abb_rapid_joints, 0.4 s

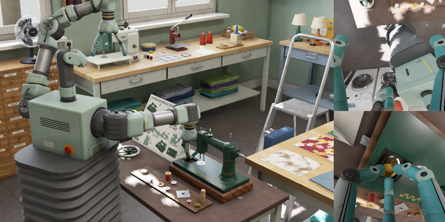R joints 86 30 -109 60 -110 86 -61, 611 -287 94, -3 -5 -100, -41 -91 6, 18, tips 0 -17 145, 15 7 146, -15 8 145. L joints 152 7 -107 63 -89 144 -89, 374 27 664, 0 0 -100, 0 -100 0, 142, tips 0 82 147, 71 -41 147, -71 -41 147. Torso joints 416. Base. Camera -1290 -1135 1150, 83 43 -36, 46 -89 0
T_ROB_R: MoveAbsJ [85.5,30.1,-108.9,60.0,-109.6,85.9,-60.9], vmax, fine, tool0;
T_ROB_R: g_MoveTo 17.5;
T_ROB_R: Set_thumb [0.0,-17.4,145.0];
T_ROB_R: Set_index [14.6,7.4,145.6];
T_ROB_R: Set_middle [-14.8,7.6,145.2];
T_ROB_L: MoveAbsJ [151.6,7.0,-107.1,63.3,-88.5,144.1,-88.9], vmax, fine, tool0;
T_ROB_L: g_MoveTo 142.1;
T_ROB_L: Set_thumb [0.0,82.0,146.6];
T_ROB_L: Set_index [71.1,-41.0,146.5];
T_ROB_L: Set_middle [-71.1,-41.0,146.5];
Set_torso [416.2];
Set_base [0.0,0.0,0.0];

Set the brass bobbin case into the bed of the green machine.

T_ROB_R: MoveAbsJ [82.5,29.8,-108.5,57.3,-109.4,83.3,-61.3], vmax, fine, tool0;
T_ROB_R: g_MoveTo 2.0;
T_ROB_R: Set_thumb [0.0,-3.4,138.0];
T_ROB_R: Set_index [-5.4,-2.7,132.6];
T_ROB_R: Set_middle [4.3,-2.5,133.2];
Set_base [0.1,-0.2,0.0];
